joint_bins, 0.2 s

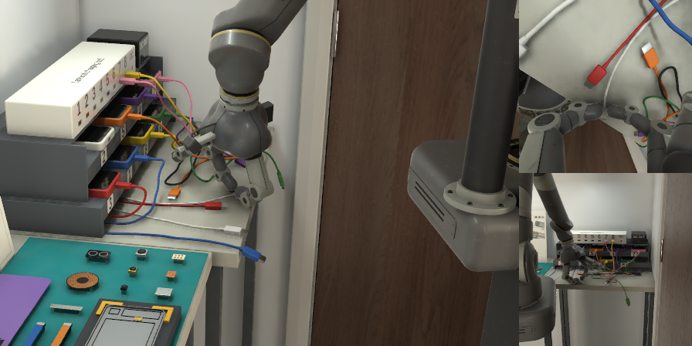R joints -84 25 -14 121 -26 38 47, 268 420 858, 25 -4 -97, 84 50 20, 7, tips 0 -17 157, 30 125 157, 0 13 160, -30 124 157. Torso joints 708. Base. Camera -944 607 1415, 90 -17 -39, -17 -99 4

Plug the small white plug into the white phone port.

128 128 128 128 128 128 128 6 128 127 128 128 128 128 128 127 129 128 129 128 128 128 128 128
